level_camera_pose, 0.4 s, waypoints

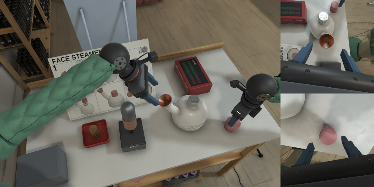R 373 735 387, 0 100 0, 76 0 64, 74. L 33 572 406, 57 82 0, 0 0 -100, 76. Base. Camera 824, -3 82 58, 100 3 0
R593684347500600500576500564074 L508643352557582500500500400076 B500500500

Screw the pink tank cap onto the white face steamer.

R594700347500600500576500564074
